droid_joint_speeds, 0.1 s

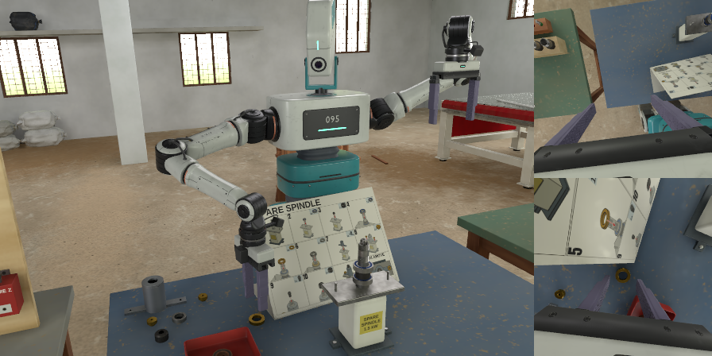R joints 73 68 -94 102 -100 73 -65, 421 -367 68, 0 0 -100, 98 20 0, 61. L joints 144 59 -104 104 -54 114 -130, 342 300 478, 0 0 -100, 0 -100 0, 128. Torso joints 395. Base. Camera 1348 -641 689, -91 31 -29, 33 94 -4

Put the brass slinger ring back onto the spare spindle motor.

[-0.07, -0.06, -0.03, -0.08, -0.03, -0.07, -0.05, 0.53, -0.01, -0.01, 0.00, -0.01, 0.00, 0.00, 0.00, 0.00, 0.000, 0.000, 0.000, 0.00]
